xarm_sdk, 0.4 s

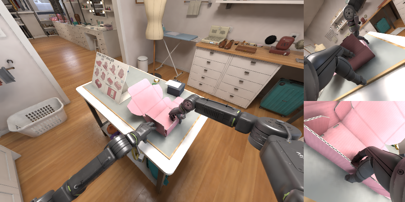R 573 -152 827, -13 -16 -98, 66 72 -20, 43, tips 13 8 104, 18 58 105, 4 69 103, -10 62 102, -23 63 92. L 444 10 876, 34 -26 -90, -72 55 -43, 77, tips 13 5 104, 17 -83 106, 4 -86 105, -10 -87 102, -24 -85 87. Base. Head 0 43. Camera 133 1 1403, 74 0 -68, 0 -100 0
right.set_servo_cartesian([572.6, -152.2, 827.2, -168.2, 0.4, 137.8])
right.set_gripper_position(455)
right.move_thumb(13.2, 7.9, 104.4)
right.move_index(17.6, 58.0, 104.7)
right.move_middle(3.8, 69.3, 103.0)
right.move_ring(-10.5, 61.7, 102.3)
right.move_little(-23.3, 62.9, 91.8)
left.set_servo_cartesian([444.0, 9.5, 875.8, -154.6, -0.1, -127.6])
left.set_gripper_position(811)
left.move_thumb(13.4, 4.9, 104.4)
left.move_index(17.1, -83.4, 106.0)
left.move_middle(3.7, -85.6, 105.2)
left.move_ring(-10.3, -87.1, 102.1)
left.move_little(-23.8, -84.9, 87.4)
base.move(0.0, 0.0, 0.0)
head.move(0.0, 42.6)

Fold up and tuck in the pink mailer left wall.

right.set_servo_cartesian([571.1, -155.3, 818.9, -166.9, 0.2, 137.8])
right.set_gripper_position(469)
right.move_thumb(12.7, 9.4, 104.6)
right.move_index(17.7, 61.7, 105.5)
right.move_middle(3.8, 70.4, 105.0)
right.move_little(-23.3, 63.6, 91.8)
left.set_servo_cartesian([472.3, -10.0, 905.2, -150.1, -0.1, -130.4])
left.set_gripper_position(579)
left.move_thumb(12.7, -7.4, 104.7)
left.move_index(17.4, -75.2, 105.5)
left.move_middle(3.7, -71.2, 105.2)
left.move_ring(-10.3, -73.4, 102.2)
left.move_little(-22.8, -74.9, 91.4)
base.move(0.1, 0.0, 0.0)
